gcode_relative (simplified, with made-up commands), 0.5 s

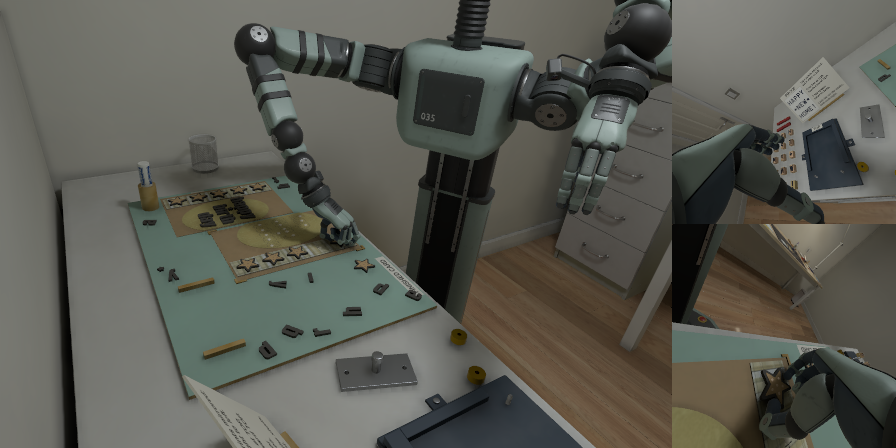R 342 -134 13, 0 0 -100, -10 99 0, 19, tips 14 17 91, 14 61 92, 5 38 58, -8 34 52. L 504 295 347, 0 0 -100, -100 0 0, 81, tips 13 10 103, 18 -89 104, 3 -89 105, -11 -90 102. Base. Camera 1115 298 584, -75 -43 -50, -52 85 5

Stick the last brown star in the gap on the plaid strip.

T1 G91 G1 X17.4 Y31.1 Z15.9 A0.0 B0.1 C0.7 S19.3
T1 M100 (middle) 0.0 -1.0 2.9
T1 M100 (ring) 0.0 0.2 1.8
